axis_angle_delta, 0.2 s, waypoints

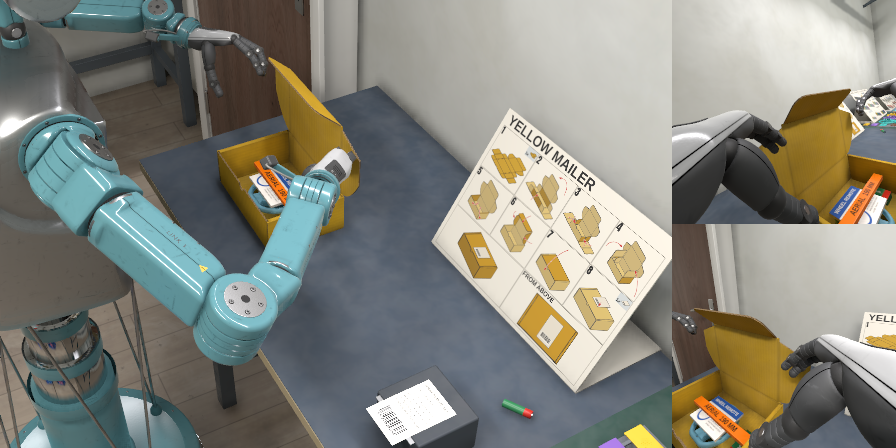R 475 -147 203, -1 71 -70, 96 21 21, 82, tips 15 -2 125, 21 95 125, 4 95 125. L 490 205 196, 7 -73 -68, -80 36 -47, 82, tips 16 2 124, 21 -96 126, 4 -95 125. Base. Camera -108 -1278 1214, 36 66 -66, 87 -48 0

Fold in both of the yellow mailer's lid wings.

right position: 0.7 0.2 -0.1; rotation: 0.26 -0.92 0.31 8.2; thumb: 0.0 0.0 0.0; index: 0.0 0.0 0.0; middle: 0.0 0.0 0.0
left position: 0.8 0.4 -0.6; rotation: 0.13 -0.82 -0.55 14.5; gripper: 8.2; thumb: 0.0 0.0 0.0; index: 0.0 0.1 0.0; middle: 0.0 0.0 0.0
base: 0.0 0.0 0.0
